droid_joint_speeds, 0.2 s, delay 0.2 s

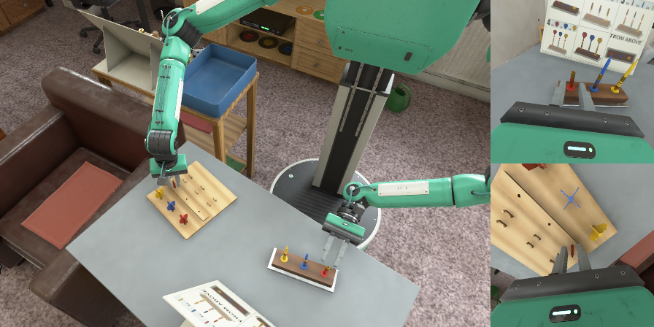R joints 21 59 -46 85 60 -67 -15, 494 -494 43, 1 0 -100, 55 -83 1, 19. L joints 40 23 -104 87 -43 -73 -64, 559 56 63, 96 -9 -26, -10 -100 0, 26. Torso joints 843. Base. Camera 992 -23 1012, -55 -23 -80, -39 92 0

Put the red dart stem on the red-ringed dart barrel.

[0.01, 0.00, 0.00, 0.01, 0.00, -0.01, 0.00, 1.00, 0.00, 0.00, 0.00, 0.00, 0.00, 0.00, 0.00, 0.77, 0.000, 0.000, 0.000, 0.00]
